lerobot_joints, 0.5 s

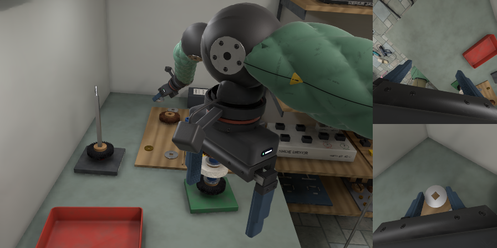R joints 101 49 117 84 -44 -42 85, 227 -1171 84, 20 -68 -71, -96 -29 0, 55. L joints 106 12 -89 78 104 -97 67, 825 -125 475, 0 0 -100, 0 -100 0, 110. Torso joints 717. Base. Camera 1091 112 777, -56 -68 -48, -79 61 6
{"right_j1.pos": 101.0, "right_j2.pos": 48.6, "right_j3.pos": 117.3, "right_j4.pos": 84.4, "right_j5.pos": -43.8, "right_j6.pos": -42.4, "right_j7.pos": 85.3, "right_grip.pos": 50, "left_j1.pos": 106.0, "left_j2.pos": 12.4, "left_j3.pos": -88.8, "left_j4.pos": 78.0, "left_j5.pos": 104.2, "left_j6.pos": -97.4, "left_j7.pos": 66.8, "left_grip.pos": 100, "t1.pos": 716.8, "forward.pos": 0.0, "left.pos": 0.0, "turn_left.pos": 0.0}

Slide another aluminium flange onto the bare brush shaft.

{"right_j1.pos": 105.0, "right_j2.pos": 46.0, "right_j3.pos": 111.8, "right_j4.pos": 87.6, "right_j5.pos": -47.1, "right_j6.pos": -47.3, "right_j7.pos": 85.1, "right_grip.pos": 41, "left_j1.pos": 106.0, "left_j2.pos": 12.5, "left_j3.pos": -88.8, "left_j4.pos": 78.1, "left_j5.pos": 104.2, "left_j6.pos": -97.4, "left_j7.pos": 66.8, "left_grip.pos": 100, "t1.pos": 716.9, "forward.pos": 0.0, "left.pos": 0.0, "turn_left.pos": 0.0}
